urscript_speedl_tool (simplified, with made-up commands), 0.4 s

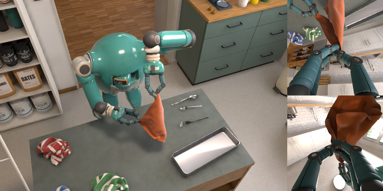R -35 1043 743, 87 -17 -46, 47 1 88, 0, tips 0 -2 145, 12 2 146, -12 0 146. L 46 842 740, 8 83 -56, 100 -10 -1, 0, tips 0 1 143, 12 2 146, -12 -1 146. Base. Camera 2101, -1 76 66, 100 1 0

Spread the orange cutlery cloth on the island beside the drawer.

right: speedl(in_tool([0.000, 0.000, 0.000, 0.00, 0.00, 0.00]), a=5)
right: rq_move(255)
right: set_thumb([0.000, 0.000, 0.000])
right: set_index([0.000, 0.000, 0.000])
right: set_middle([0.000, 0.000, 0.000])
left: speedl(in_tool([0.000, 0.000, 0.000, 0.00, 0.00, 0.00]), a=5)
left: rq_move(255)
left: set_thumb([0.000, 0.000, 0.000])
left: set_index([0.000, 0.000, 0.000])
left: set_middle([0.000, 0.000, 0.000])
set_base([0.000, 0.000, 0.000])
